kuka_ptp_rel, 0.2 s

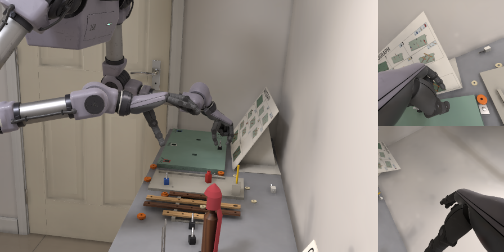R joints -35 30 140 -161 20 168, 351 -149 346, 70 8 -71, 60 48 64, 96, tips 15 -12 123, 26 105 124, 5 106 125, -16 106 122, -40 102 103. L joints -11 17 98 -5 -55 37, 419 413 113, 1 0 -100, -89 -46 -1, 16, tips 15 -24 124, 22 -68 125, 5 -44 74, -11 -40 66, -27 -38 60. Torso joints 579. Base. Camera 557 -1167 690, -16 94 -31, 98 19 6

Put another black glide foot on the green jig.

R: PTP_REL {A1 -0.18, A2 0.46, A3 0.27, A4 -0.93, A5 0.04, A6 1.22}
L: PTP_REL {A1 -0.17, A2 -0.09, A3 0.10, A4 -0.08, A5 0.02, A6 0.03}
L: GRIP(16.5)
SET_base({forward -12.9, left -53.1, turn_left -3.05})
